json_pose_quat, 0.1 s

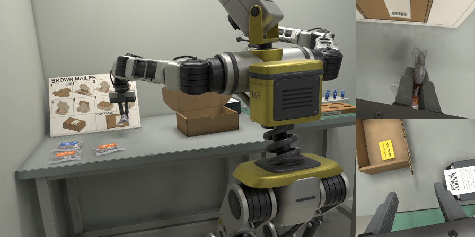R 553 -171 234, 7 46 -88, 100 2 9, 56. L 582 402 77, 0 0 -100, -24 -97 0, 9. Base. Camera -831 493 386, 95 -23 -23, -25 -97 -7
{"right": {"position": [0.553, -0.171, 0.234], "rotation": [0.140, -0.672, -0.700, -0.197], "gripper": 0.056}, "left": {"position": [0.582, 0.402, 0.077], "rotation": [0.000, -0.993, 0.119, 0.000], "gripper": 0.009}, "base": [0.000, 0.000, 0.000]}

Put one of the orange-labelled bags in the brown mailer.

{"right": {"position": [0.553, -0.171, 0.233]}, "left": {"position": [0.563, 0.379, 0.109], "rotation": [0.000, -0.993, 0.115, 0.000], "gripper": 0.006}}
